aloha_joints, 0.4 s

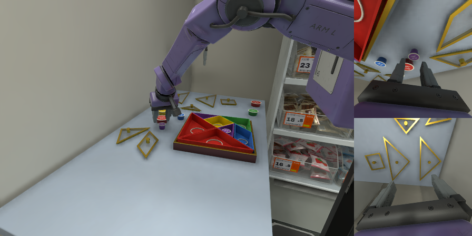R joints 121 38 45 59 92 101 -128, 620 -380 202, 0 0 -100, 96 27 0, 94. L joints 113 11 37 79 -34 -29 -8, 627 35 46, 30 -37 -88, 77 63 0, 40. Torso joints 728. Base. Camera 320 675 355, 32 -86 -40, -93 -36 1
[1.974, 0.199, 0.650, 1.378, -0.598, -0.506, -0.134, 0.43, 2.117, 0.663, 0.787, 1.025, 1.605, 1.764, -2.228, 1.00, 0.728, 0.000, 0.000, 0.000]

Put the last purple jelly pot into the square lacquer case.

[1.952, 0.190, 0.642, 1.369, -0.606, -0.483, -0.141, 0.43, 2.118, 0.664, 0.787, 1.025, 1.605, 1.764, -2.228, 1.00, 0.728, 0.000, 0.000, 0.000]
